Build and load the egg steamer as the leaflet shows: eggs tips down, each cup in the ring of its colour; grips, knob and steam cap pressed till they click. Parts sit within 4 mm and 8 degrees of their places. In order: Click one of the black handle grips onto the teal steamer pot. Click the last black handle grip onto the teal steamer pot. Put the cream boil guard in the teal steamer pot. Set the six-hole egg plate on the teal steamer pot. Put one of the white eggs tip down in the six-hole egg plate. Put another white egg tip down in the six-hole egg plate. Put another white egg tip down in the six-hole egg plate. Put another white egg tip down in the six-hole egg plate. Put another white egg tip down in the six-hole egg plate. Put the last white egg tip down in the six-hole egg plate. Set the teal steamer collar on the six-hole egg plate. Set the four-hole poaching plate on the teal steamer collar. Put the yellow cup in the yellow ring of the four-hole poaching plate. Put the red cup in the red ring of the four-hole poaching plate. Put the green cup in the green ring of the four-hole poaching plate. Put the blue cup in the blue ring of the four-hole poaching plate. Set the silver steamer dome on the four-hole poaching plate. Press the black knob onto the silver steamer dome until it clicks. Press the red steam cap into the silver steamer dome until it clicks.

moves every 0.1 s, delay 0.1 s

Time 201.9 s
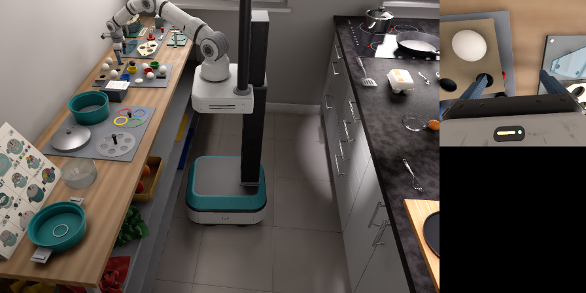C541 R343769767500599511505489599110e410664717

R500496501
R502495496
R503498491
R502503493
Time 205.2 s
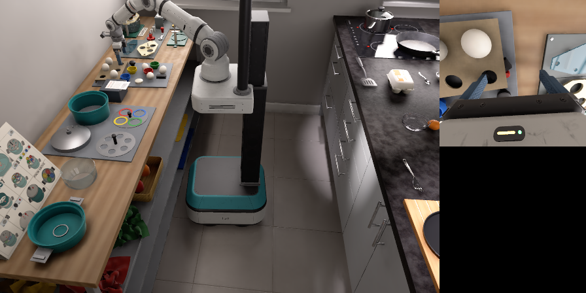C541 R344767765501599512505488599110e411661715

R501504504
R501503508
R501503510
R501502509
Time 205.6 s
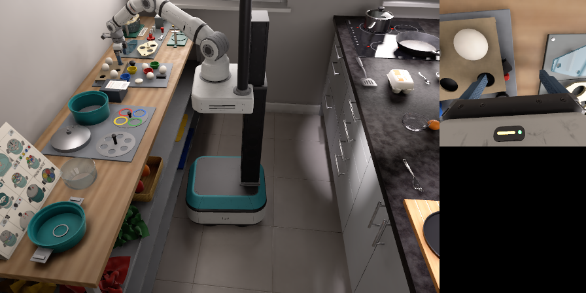C541 R344769767500599511505489599110e411663717

R501499506
R501495502
R500489500
R500486501
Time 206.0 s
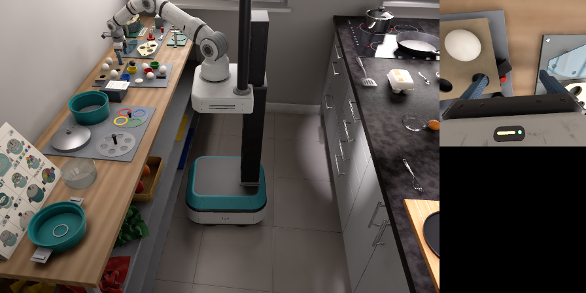C541 R344768769500599512505488599110e411663717

R498491507
R495498513
R494501515
R494500515
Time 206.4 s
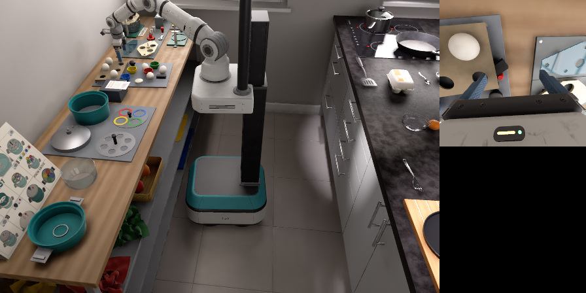C541 R343765771500599512505488599110e411664718

R494499515
R494500514
R497506509
R499511503
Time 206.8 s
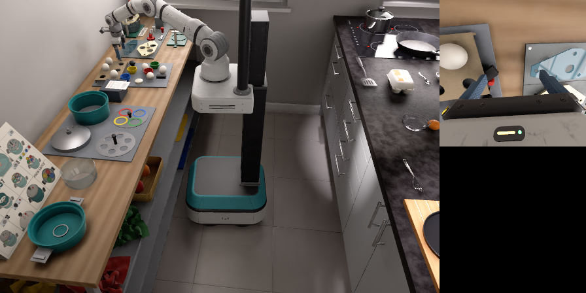C541 R340765778501599512505488599110e410672721

R500511500
R500509500
R501505503
R503504506
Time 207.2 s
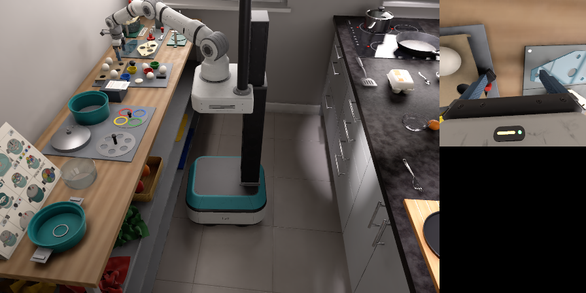C541 R340769779500599512505488599110e410674722

R503503508
R504503508
R503503508
R503502508
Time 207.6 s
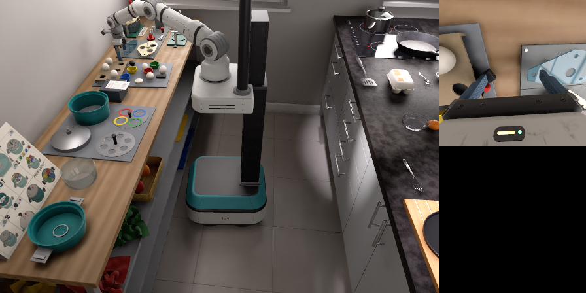C541 R341769781500599511505489599110e410676723

R502499506
R501495503
R501490501
R501487500
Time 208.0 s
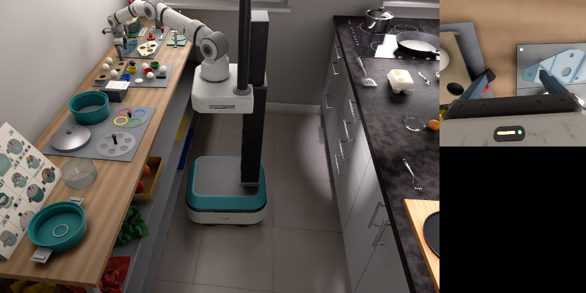C541 R342768783500599512505488599110e411676724

R500491500
hold
hold
hold
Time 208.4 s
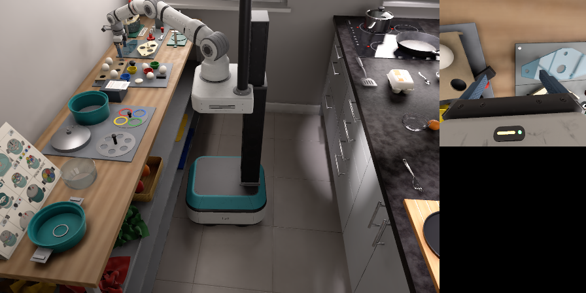C541 R342765783500599512505488599110e411674724

R501496497500506500460
R500492494499512500460
R500492490498520501460
R500495488497527501460
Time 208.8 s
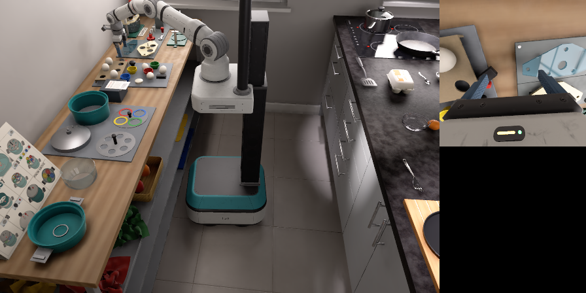C541 R342763782501599511514488598100e411673723

R500498486497531501460
R499500486497532502460
R499501486497533502462
R500502486497533502500
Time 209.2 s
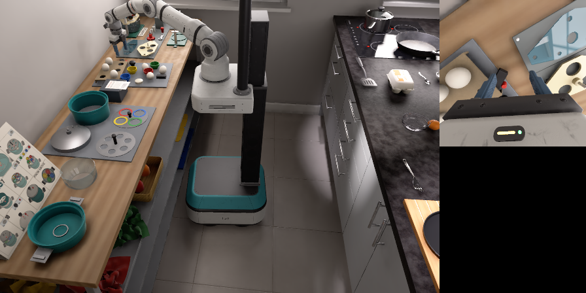C541 R342762776503600506555494583064e411671722

R500504486498530503500
R499506488498526503500
R500508492498518502500
R500510496499511501500
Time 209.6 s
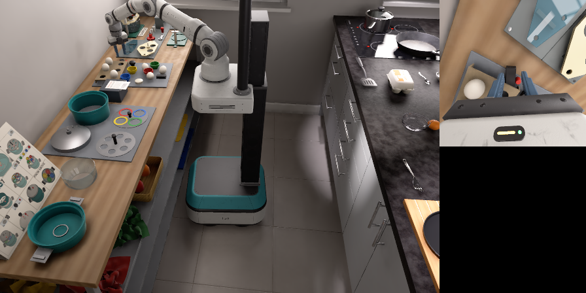C541 R341764770501600501586499551035e411669721

R500507498500506501500
hold
hold
hold
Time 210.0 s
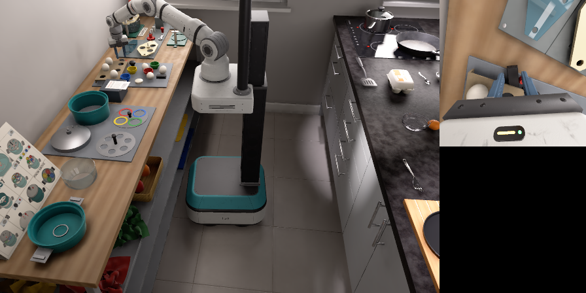C541 R341767769499600500591501541035e411669720

R500507500
R500514500500500499500
R500517500
R500515500
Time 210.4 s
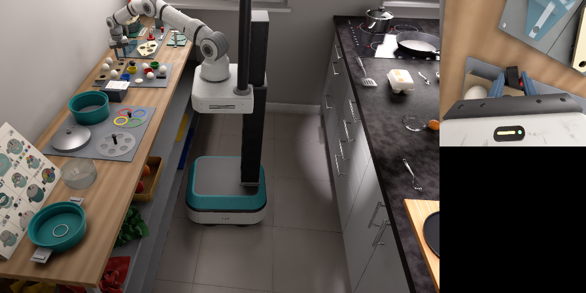C541 R341771769500600500591500541035e410673721

R500507500
R500502500
hold
hold
R500500500500500500465
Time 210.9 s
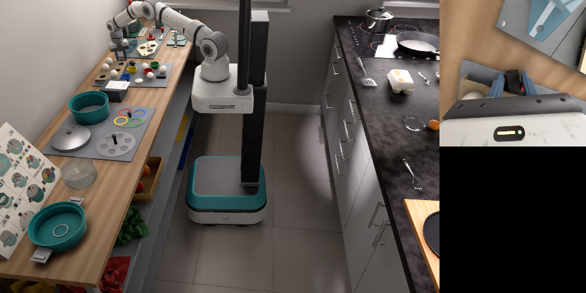C541 R341774769500600500591500541035e409674721

hold
hold
hold
hold
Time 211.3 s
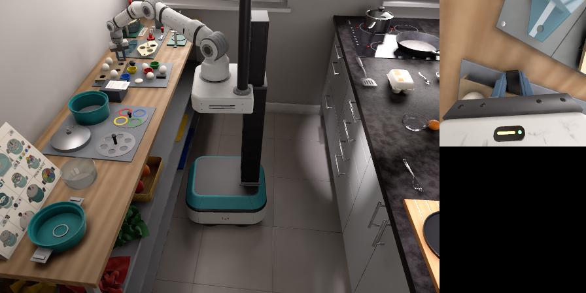C541 R341774769500600500591500541026e409674721

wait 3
R497499505
R493498510
R491499514
R491499514
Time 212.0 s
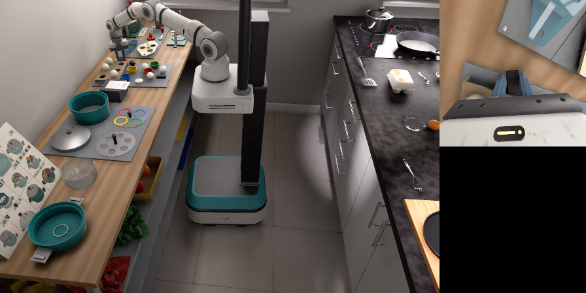C541 R339773772500600500591500541025e409680723

R494498510
R498496505
R500489502
R500480500
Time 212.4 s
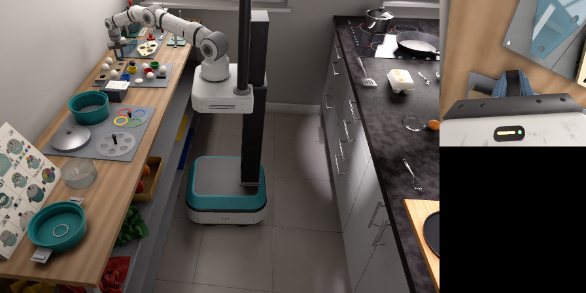C541 R337773776500600500591500541025e408685724

R500476499
R500475499
R500465500
R500454500
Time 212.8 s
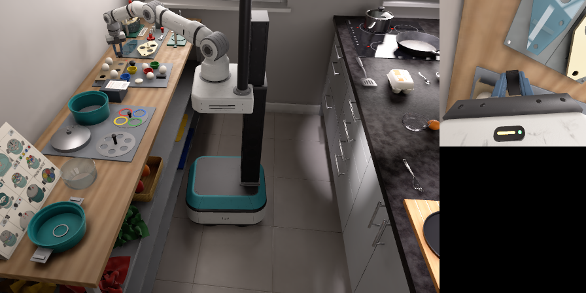C541 R337762775500600500591500541025e410676723

R500450500
R500455500500501500500
R500467501
R500479500
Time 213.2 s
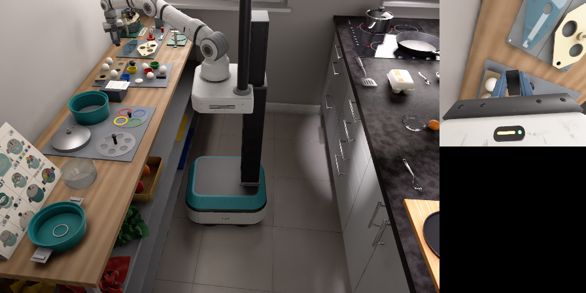C541 R337743775500600500591500541025e411670722

R501490500
hold
hold
hold
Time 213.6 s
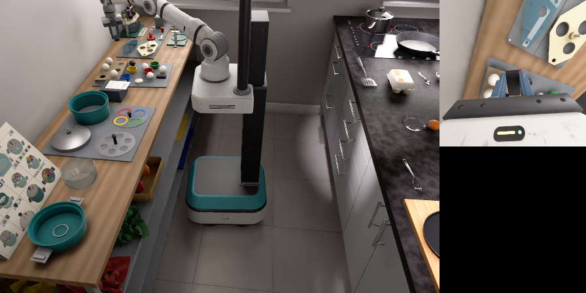C541 R337738776500600500591500540025e412668721

B500500502
B498500508
B496500518
B495500531
R499499498 B493501543
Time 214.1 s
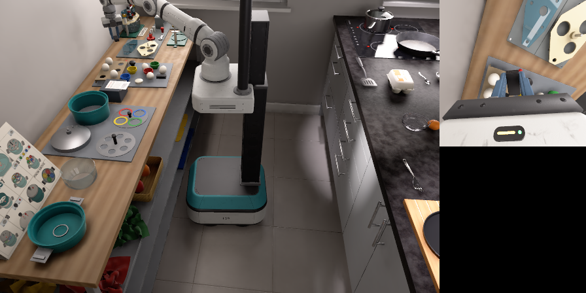C541 R337738774500600500591500542025e412668720

B490501555
R500500499500499500500 B488501566
R501499500 B487503576
B487504586
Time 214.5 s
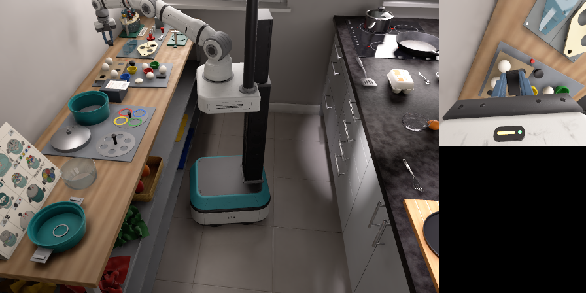C541 R329738754500600500585500553025e410668709

R499501498 B486505598
B485505608
R500499499 B484507616
B484509624
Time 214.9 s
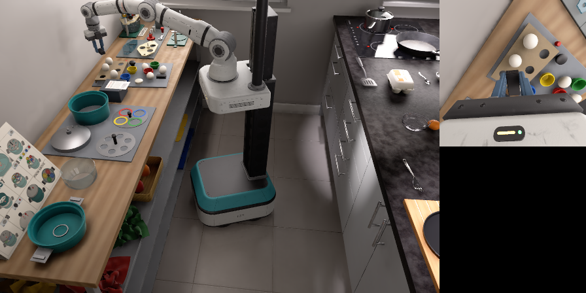C541 R322738724500600500574500567025e410668693

B484511632
R500500499 B485512638
B486513641
R500500499 B487515641
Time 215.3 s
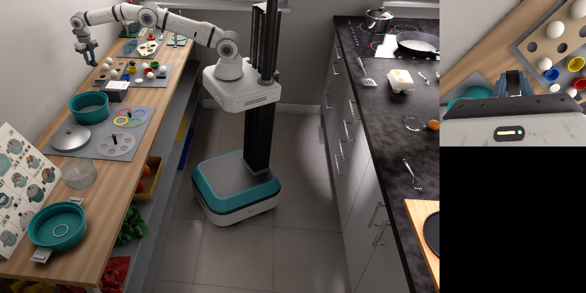C541 R321738690500600500560500580025e412668679

B488517637
B487518632
R500500502 B488521623
B489524614
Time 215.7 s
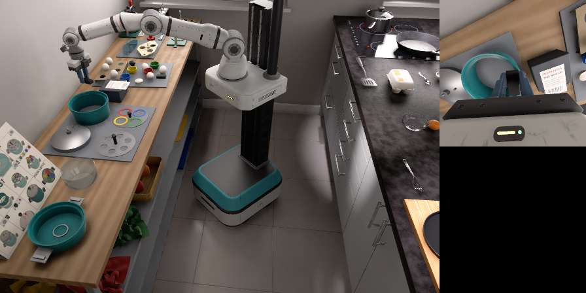C541 R326738645500600500538500592025e417668657

B490526607
B491527599
R500500501 B492529586
B493531573
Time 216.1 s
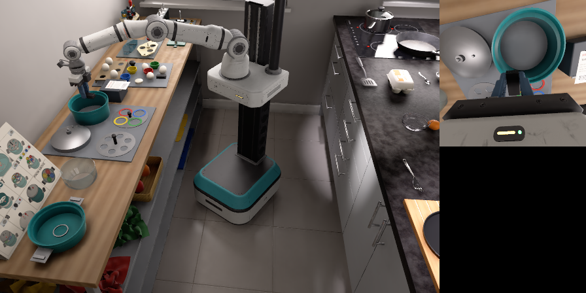C541 R338738608500600500518500598025e426668638

R499500501 B494533558
R499500501 B495534544
R499500502
B500536519
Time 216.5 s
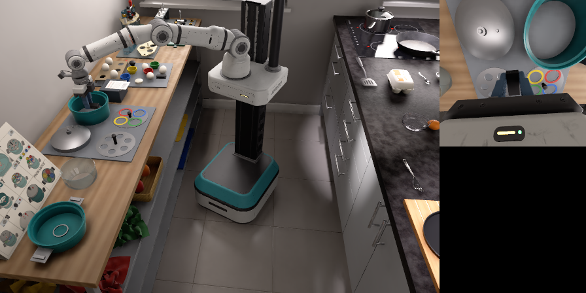C541 R346738591500600500508500600025e430668630

R500500501 B503537510
R500500500 B506537499
R499500501500501500500 B509537491
B512538489
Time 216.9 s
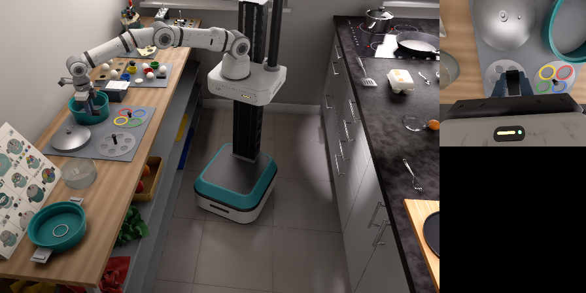C541 R350738579500600500502500600025e431667623

R500500500 B515538490
B519538492
B522538493
B525538494
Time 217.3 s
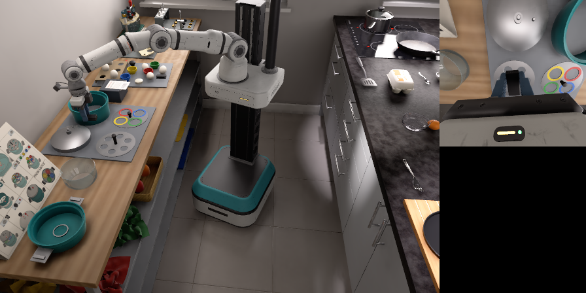C541 R348738569500600500501500600025e428668615

B528538496
B531538497
B533538498
B535538500
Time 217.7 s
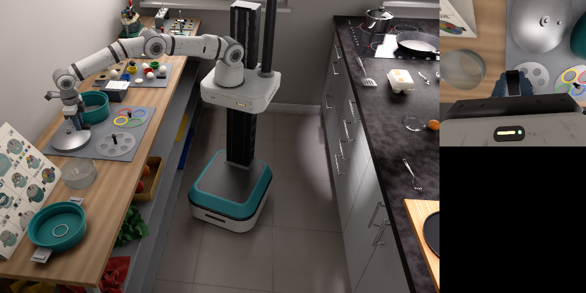C541 R345738552500600500498500600025e424667600

B538538501
B540538502
B542538503
B543538503
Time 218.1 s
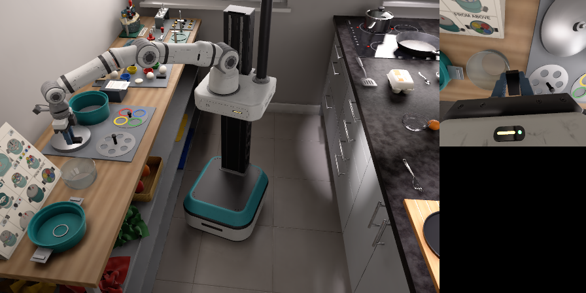C541 R342738529500600500494500600025e419667580

B544538504
B545539505
B546539506
B546539506
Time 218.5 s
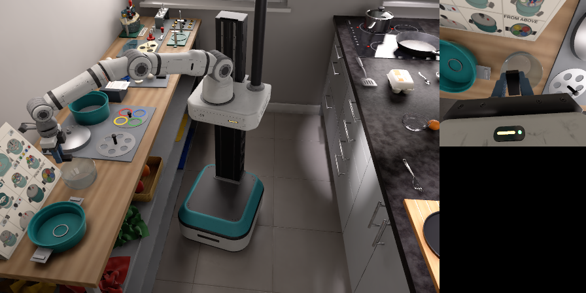C541 R340738498500600500488500599025e413668551

B547539506
B547540505
B547540505
B546540505
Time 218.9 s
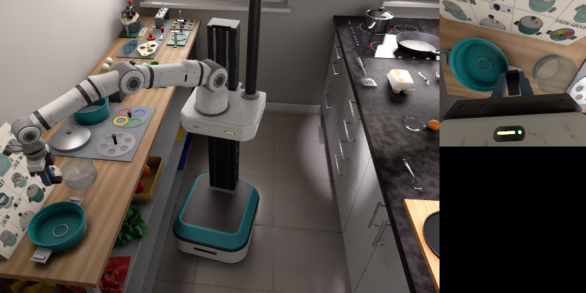C541 R340738472500600500483500599025e411667532

B545540504
B544541504
B543541504
B541541503
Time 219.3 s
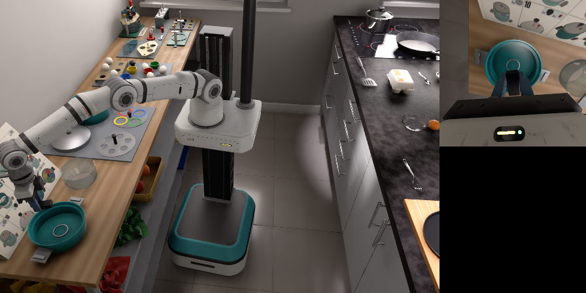C541 R341738444500600500478500598025e409668507

B539542502
B538542501
B536542500
B533543500
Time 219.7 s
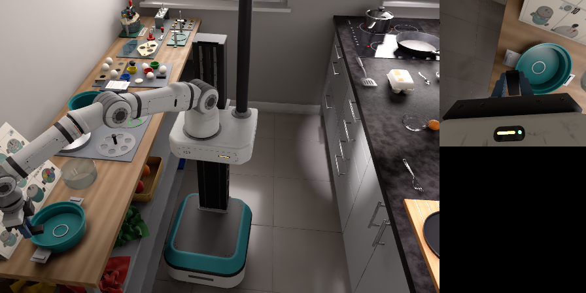C541 R344738415500600500473500596025e408668479

B531543498
B529544496
B526544495
B524544494
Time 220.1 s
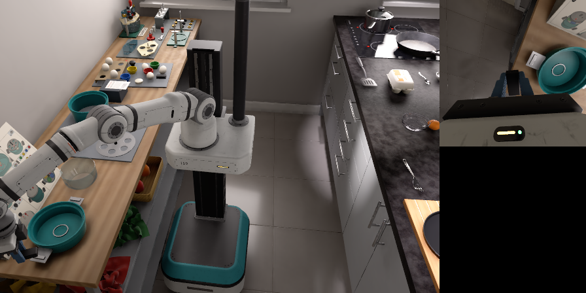C541 R346738398500600500469500595025e408668467

B521545492
B518545491
B515545490
B512546489
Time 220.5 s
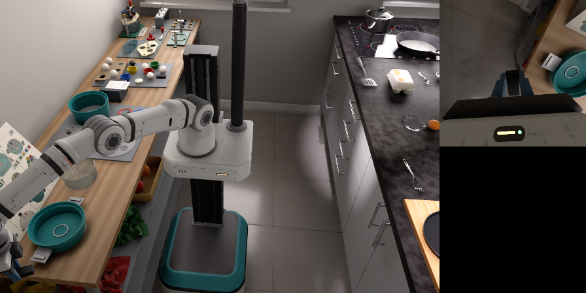C541 R349738385500600500467500594025e409668455

B509546487
B506546485
hold
hold
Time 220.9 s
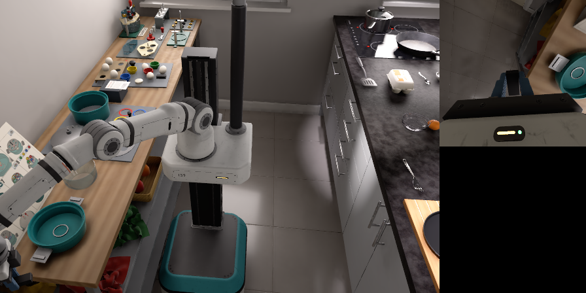C541 R349738379500600500466500594025e408668451

hold
hold
hold
hold
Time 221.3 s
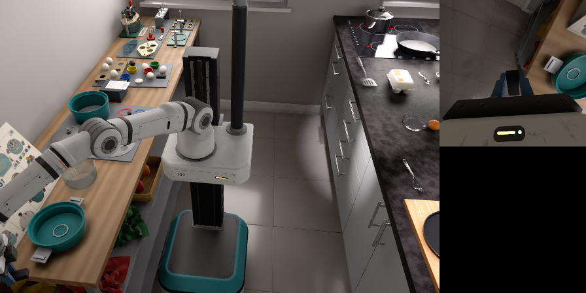C541 R346738383500600500468500595025e407668452

hold
hold
R499491504500501500500 B500500500
R498484512500504500500
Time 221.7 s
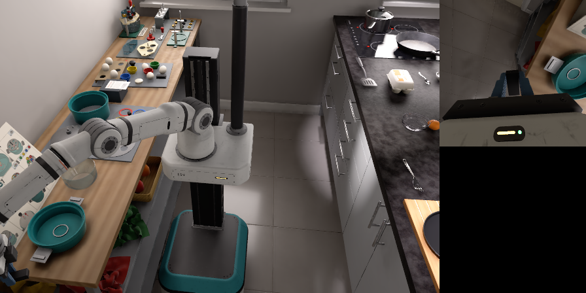C541 R346738383500600500468500595025e407668452

R495495529500510500500
R490514547500517500500
R488528554500522500500
R489534553500523500500
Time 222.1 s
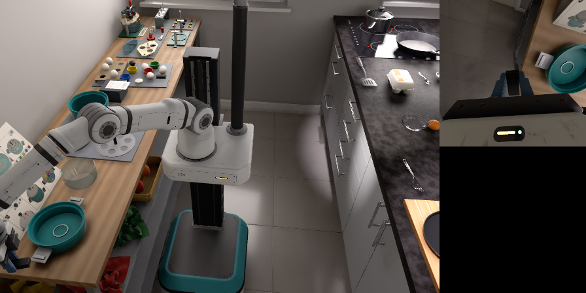C541 R343737394500600500483500599025e407656459

R491536547501520500500
R493534540501516500500
R495528527500510500500
R497520515500506500500
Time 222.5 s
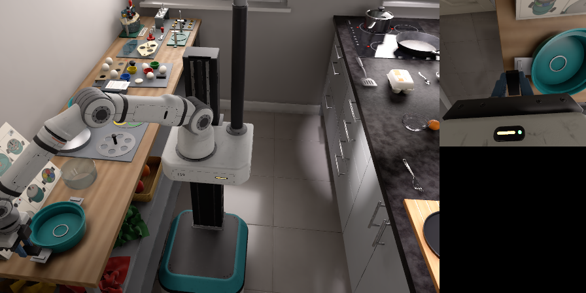C541 R339753415500600500513500599025e402651467

R499511506
hold
hold
hold
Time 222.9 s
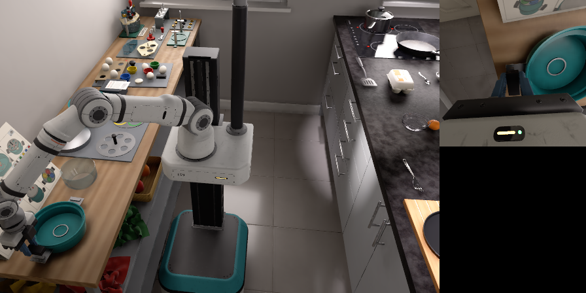C541 R338758419500600500519500598025e401652469

R500505499
R500512498
R500516499500501500500
R500516500
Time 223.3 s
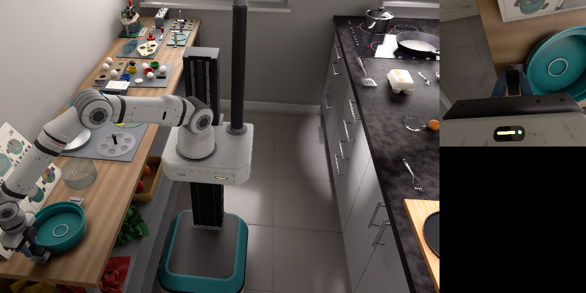C541 R338761419500600500519499598025e400654468

R500513500
R500510500
hold
R500501500
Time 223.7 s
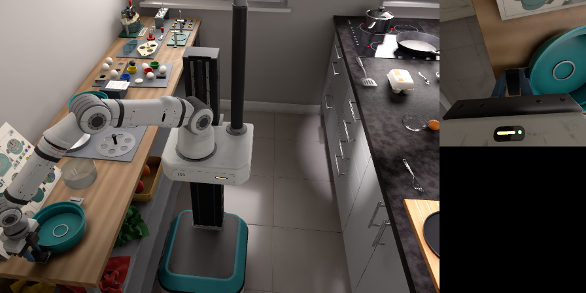C541 R338767419500600501519499598025e399657467

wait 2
R500504500
R500507501
R500511501
R500514501500500500500
